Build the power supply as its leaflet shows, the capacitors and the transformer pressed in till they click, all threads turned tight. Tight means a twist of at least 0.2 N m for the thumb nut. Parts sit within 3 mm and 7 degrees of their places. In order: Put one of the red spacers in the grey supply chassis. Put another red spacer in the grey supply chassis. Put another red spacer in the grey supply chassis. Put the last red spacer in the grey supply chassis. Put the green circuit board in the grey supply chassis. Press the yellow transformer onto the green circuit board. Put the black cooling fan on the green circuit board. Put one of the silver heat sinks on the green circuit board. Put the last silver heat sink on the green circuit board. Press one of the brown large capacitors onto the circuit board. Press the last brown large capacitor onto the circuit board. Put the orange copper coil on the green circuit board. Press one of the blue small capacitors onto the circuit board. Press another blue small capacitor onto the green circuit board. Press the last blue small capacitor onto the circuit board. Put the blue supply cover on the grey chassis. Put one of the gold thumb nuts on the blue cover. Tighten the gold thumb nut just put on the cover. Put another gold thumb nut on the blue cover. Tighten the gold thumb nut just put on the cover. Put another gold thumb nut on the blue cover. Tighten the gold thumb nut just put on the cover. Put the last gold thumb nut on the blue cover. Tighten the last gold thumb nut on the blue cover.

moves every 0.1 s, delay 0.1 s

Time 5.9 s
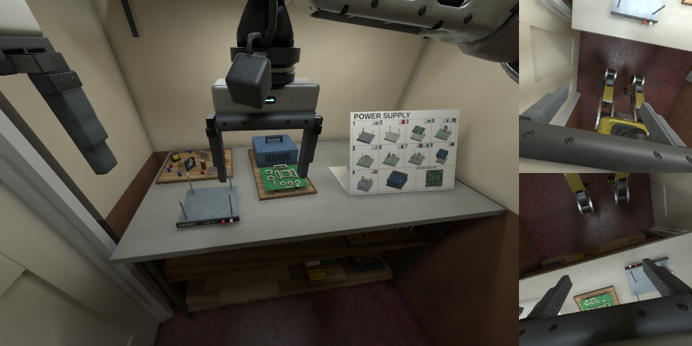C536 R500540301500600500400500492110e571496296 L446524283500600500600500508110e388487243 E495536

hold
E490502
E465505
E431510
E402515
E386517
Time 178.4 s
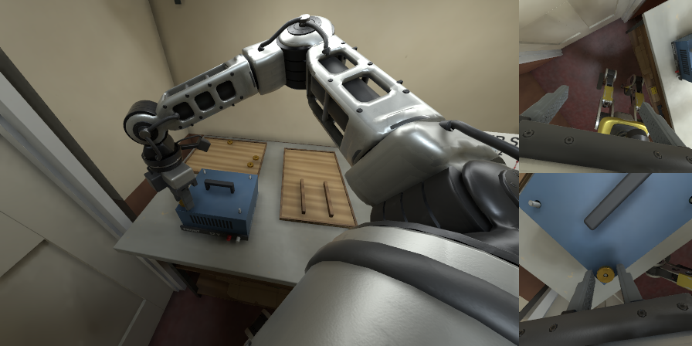C541 R451588318500600500584500445035e518511335 L422523239500600500574500567110e401485173 E458542

R500501500500440500500
R501500500500439499500
R500499500500439500500
R500500500499439500500
R500500500499439500500e501504501
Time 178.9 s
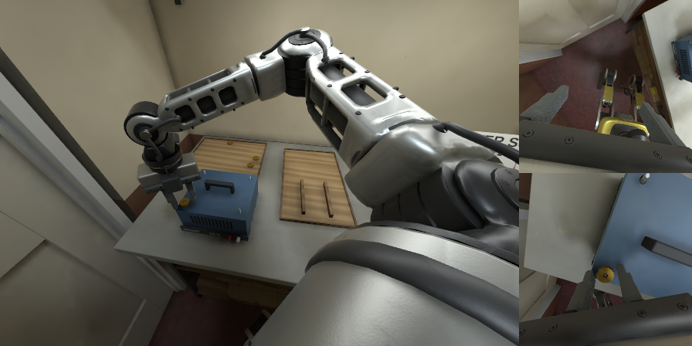C541 R451589318500600500586500551035e518515336 L422523239500600500574500567110e401485173 E458542

R500500500500440500500
R500500500500440500500
R500501500500439500500
R500500501500439500500
R500500500500439500500e499502500
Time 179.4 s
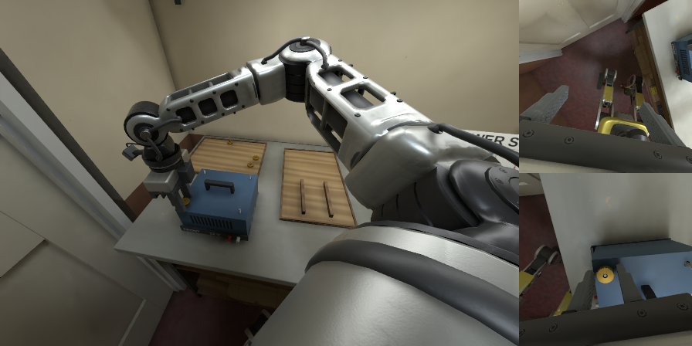C541 R451589318500600500492500600035e519517337 L422523239500600500574500567110e401485173 E458542

R500500500499439500500
R500500499499439500500
R500500500500439500500
R500500500500439500500
R500500500500440500500e499502500
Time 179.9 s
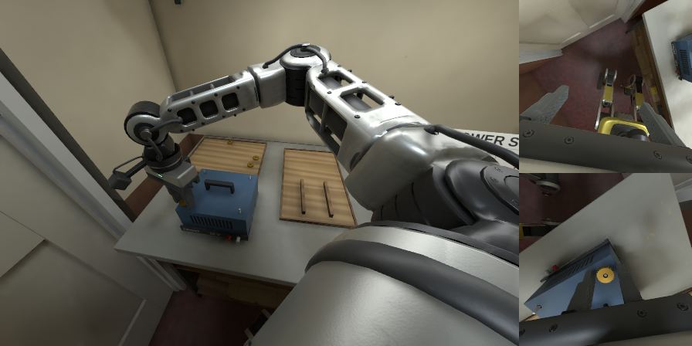C541 R451588318500600500407500536035e519520338 L422523239500600500574500567110e401485173 E458542

R500500500500440500500
R500500500500439500500
R500500500499439499500
R500500500499439499500e499502500
R500500500500439500500
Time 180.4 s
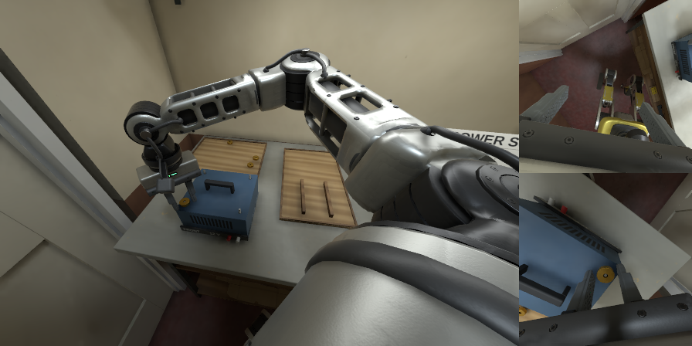C541 R451588318501600500426500432035e519522338 L422523239500600500574500567110e401485173 E458542

R500500500500442500500
R500500500500457500500
R500500500500478500465
R500500500500513500500
R500500500500544500500e499494499
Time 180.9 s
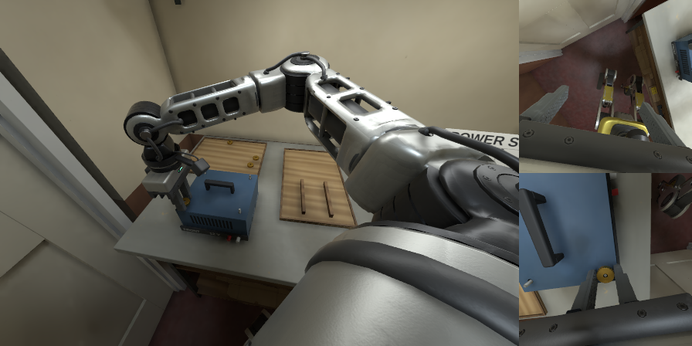C541 R451588318500600500489500401025e519523338 L422523239500600500574500567110e401485173 E458542

R500500500500558500500
R500500500500560500500
R500500500500561500500
R500500500501561500500
R500500500501561500500
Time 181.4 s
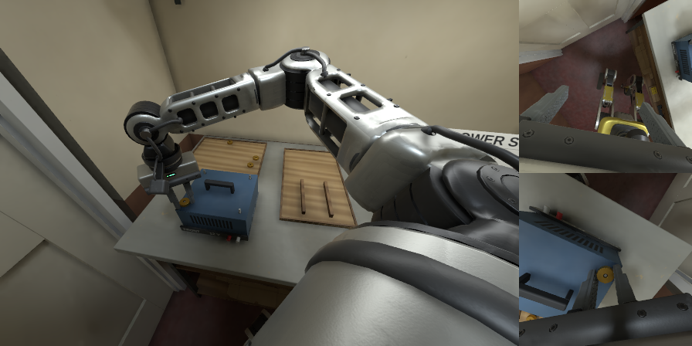C541 R451588318501600500408500461025e519521338 L422523239500600500574500567110e401485173 E458542

R500500500501561500500e499494499
R500500500500561500500
R500500500500561500500
R500500500501561500500
R500500500501561500500e500494499
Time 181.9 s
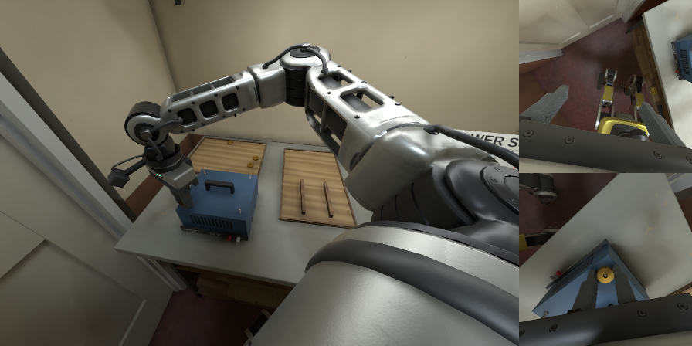C541 R451589318500600500425500566025e519520338 L422523239500600500574500567110e401485173 E458542

R500500500500561500500
R500500500501560500500
R500500500501560500500e498493498
R500500500500561500500
R500500500501561500500
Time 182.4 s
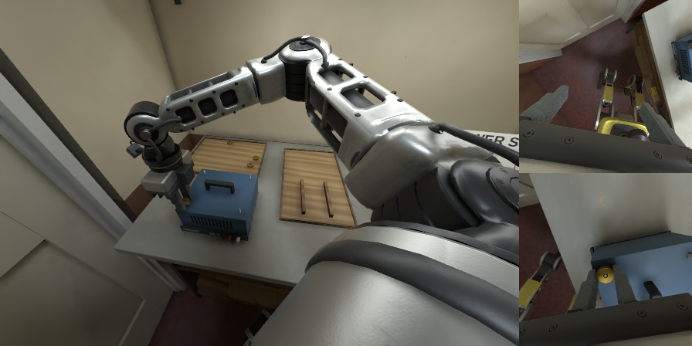C541 R451589318500600500526500597025e519517337 L422523239500600500574500568110e401485173 E458542

R500500500501561500500
R500500500500561500500e498493498
R500500500500561500500
R500500500501561499500
R500500500500561499500
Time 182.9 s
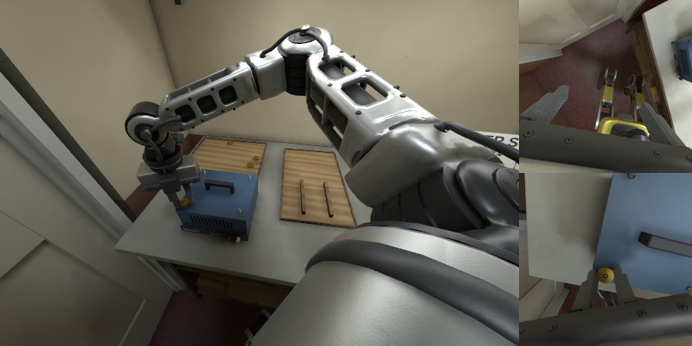C541 R451589318500600500598500518025e518514336 L422523239500600500574500567110e401485173 E458542

R500500500500561500500
R500500500500558500500e498492497
R500500500500543500500
R500500500500526500500
R500500500500512500500
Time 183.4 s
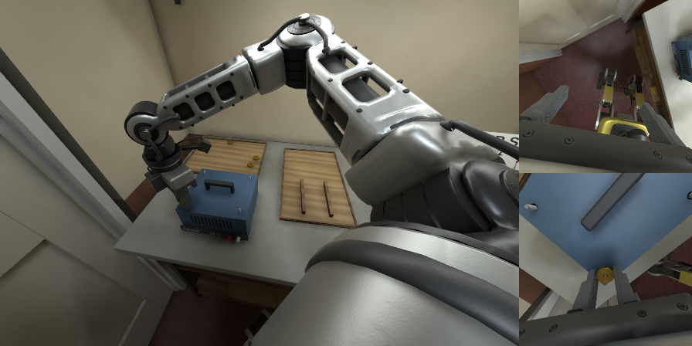C541 R451589318500600500572500431025e517511335 L422523239500600500574500568110e401485173 E458542

hold
hold
R500500500500475500510
R500500500500450500509
R500500500500440500500
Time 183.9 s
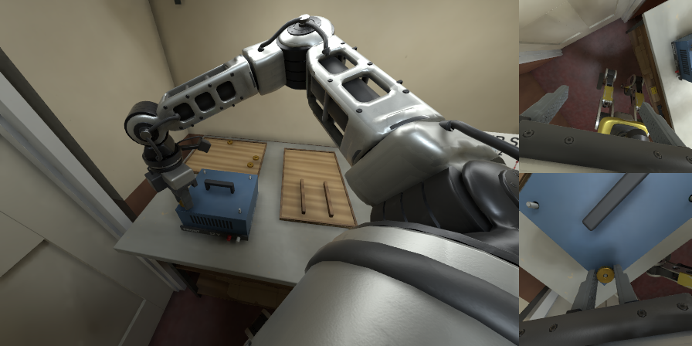C541 R451589318500600500584500445035e518511335 L422523239500600500574500567110e401485173 E458542

R500501500500440500500
R500500500500439500500e500504501
R500500500500439500500
R500500500500439500500
R500500500500440500500
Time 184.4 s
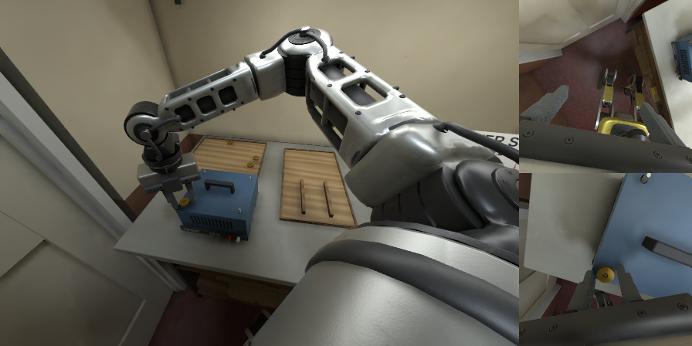C541 R451589318500600500586500551034e518514336 L422523239500600500574500567110e401485173 E458542

R500500500500440500500
R500500500500439500500e501503501
R500500500499439500500
R500500500499439500500
R500501500500439500500
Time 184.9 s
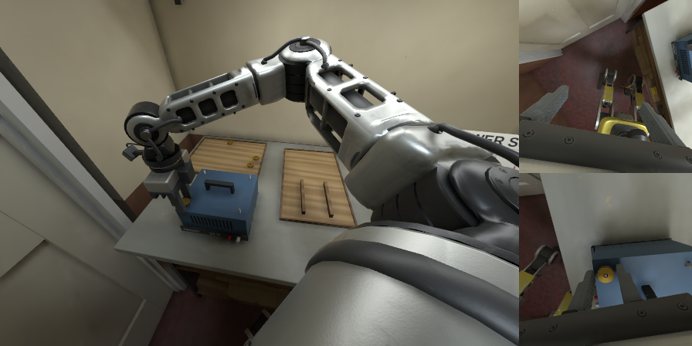C541 R451589318500600500492500600034e519517337 L422523239500600500574500567110e401485173 E458542

R500500500500439500500e499502500
R500500500500439500500
R500500500500440500500
R500500500500440500500
R500500500499439500500
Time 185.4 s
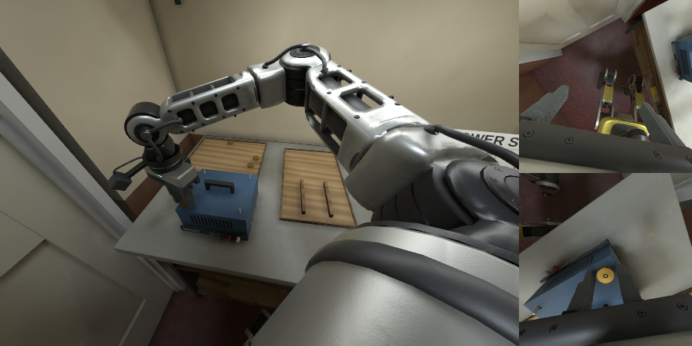C541 R451589318500600500407500537034e519520338 L422523239500600500574500567110e401485173 E458542

R500500500499439500500e500500500
R500500501500439500500
R500500500500439500500
R501500500500439500500
R500500500500440500500
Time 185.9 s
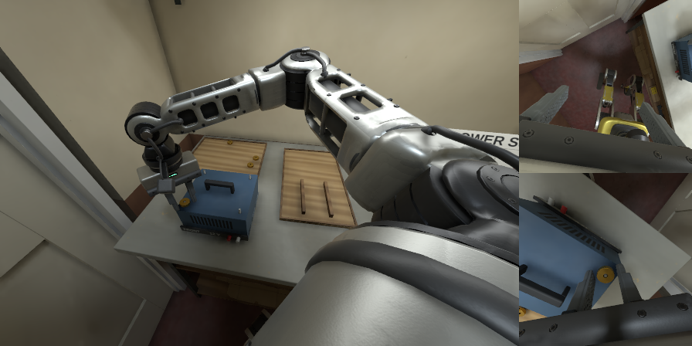C541 R451589318500600500419500441034e519521338 L422523239500600500574500567110e401485173 E458542

R500500500500442500500
R500500500500457499500
R500500500500478500466
R500500500500511500500e498496499
R500500500500540500500
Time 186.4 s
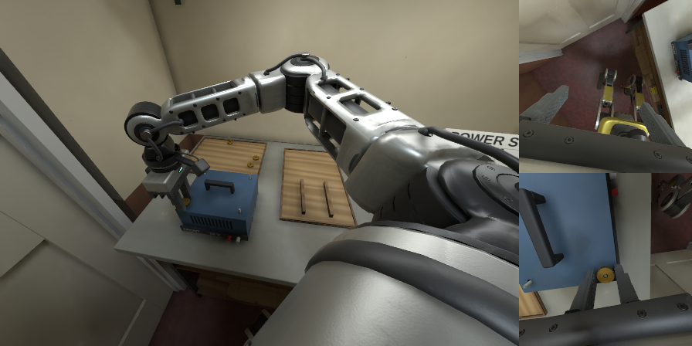C541 R451589318500600500489500401025e520523338 L422523239500600500574500567110e401485173 E458542

R500500500500554500500
R500500500500556500500
R500500500500556500500
R500500500501557500500e499495499
R500500500501557500500
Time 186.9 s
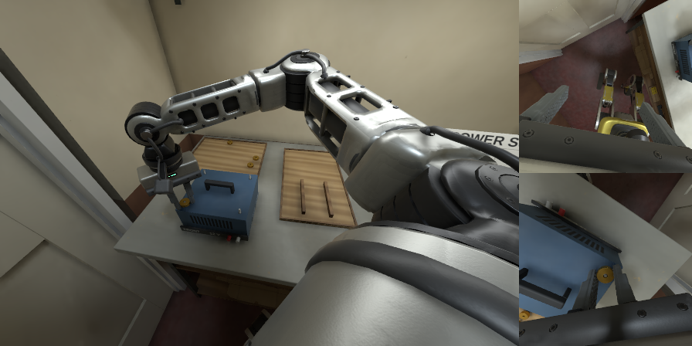C541 R451589318500600500411500454024e519522338 L422523239500600500574500567110e401485173 E458542

R500500500501556500500
R500500500500556500500
R500500500500557500500e499495499
R500500500500557500500
R500500500500557500500
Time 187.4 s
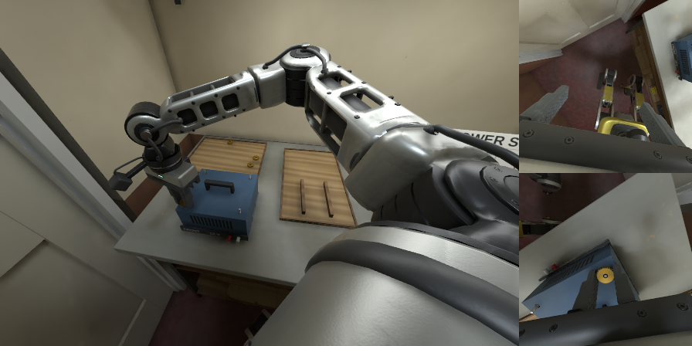C541 R451589318500600500415500553024e519520338 L422523239500600500574500567110e401485173 E458542

R500500500500556500500
R500500500500556500500e499495499
R500500500500557500500
R500500500501557499500
R501500500501556499500
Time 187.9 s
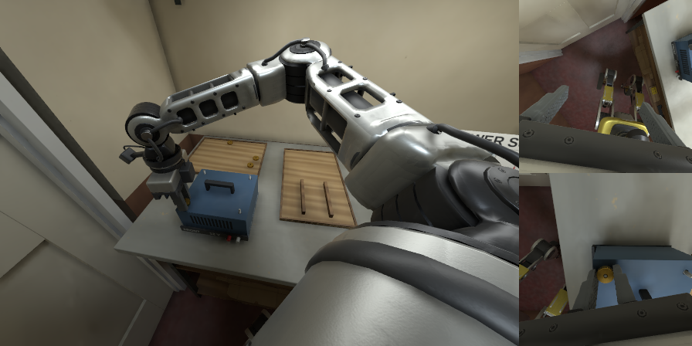C541 R451589318500600500503500600024e519518337 L422523239500600500574500567110e401485173 E458542

R500500500500556500500e499492498
R500500500501557500500
R500500500501557500500
R500500500501556500500
R500500500500556500500
